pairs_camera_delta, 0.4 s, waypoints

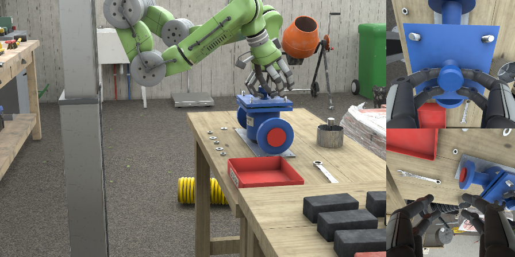R 247 -119 1498, 42 81 41, -39 -24 89, 54, tips 18 -40 147, 18 30 147, -18 29 147, -18 -29 147. L 238 -101 1705, 1 96 26, 99 -4 13, 23, tips 18 20 131, 18 -19 131, -18 -18 131, -18 18 130. Base. Camera 1315, -1 -96 -26

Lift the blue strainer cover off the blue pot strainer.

R: position x=+0 y=+0 z=+0 grip=-24 thumb thumb_x=+0 thumb_y=+15 thumb_z=+0 index index_x=+0 index_y=-10 index_z=-1 middle middle_x=+0 middle_y=-10 middle_z=-1 ring ring_x=+0 ring_y=+10 ring_z=-1 | L: position x=+0 y=+0 z=+0 grip=-5 thumb thumb_x=+0 thumb_y=-3 thumb_z=+0 index index_x=+0 index_y=+0 index_z=-1 middle middle_x=+0 middle_y=+8 middle_z=+0 ring ring_x=+0 ring_y=-8 ring_z=+0 | base forward=+0 left=+0 turn_left=+0.0
